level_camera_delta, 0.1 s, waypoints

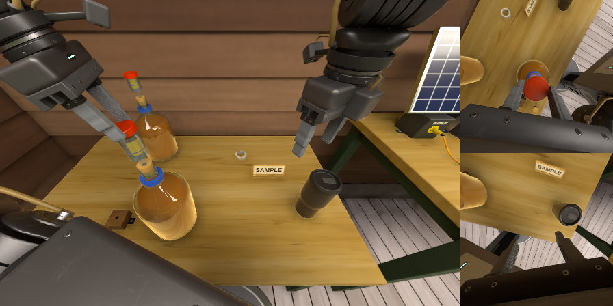R 163 192 225, 0 100 1, 88 -1 47, 70. L -201 159 235, 28 96 8, 27 0 -96, 45. Base. Camera 1328, 0 70 72, 100 0 0

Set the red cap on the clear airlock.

R500500500500499500500 L503504500501500497490 B500500500
